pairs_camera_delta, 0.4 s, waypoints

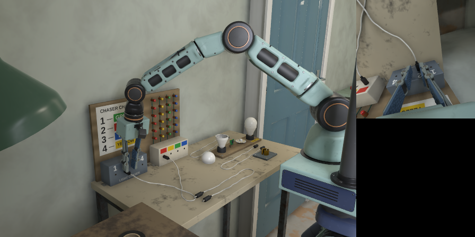R -171 164 1080, -13 90 41, -72 20 -66, 24. Base. Camera 523, -1 -96 -27

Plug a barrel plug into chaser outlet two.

position x=+69 y=-58 z=+32 rotation rx=-0.5 ry=+8.8 rz=+2.9 | base forward=+0 left=+0 turn_left=+0.0
